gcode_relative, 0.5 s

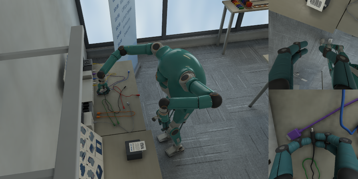R 580 -317 749, 2 -2 -100, -100 4 -3, 9, tips 0 -14 130, 12 12 130, -12 12 130. L 361 405 986, 1 -5 -100, 1 -100 5, 30, tips 0 24 145, 12 -23 146, -12 -23 146. Base. Camera 884 1300 2312, -26 -68 -69, -92 39 -5

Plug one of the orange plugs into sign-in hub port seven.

T1 G91 G1 X0.0 Y0.0 Z0.0 A0.0 B0.0 C0.0 S6.8
T1 M100 (thumb) 0.0 -2.3 -0.4
T1 M100 (index) 0.0 2.7 0.1
T1 M100 (middle) 0.0 -4.6 -1.1
T2 G91 G1 X0.0 Y0.0 Z0.0 A0.0 B0.0 C0.0 S30.0
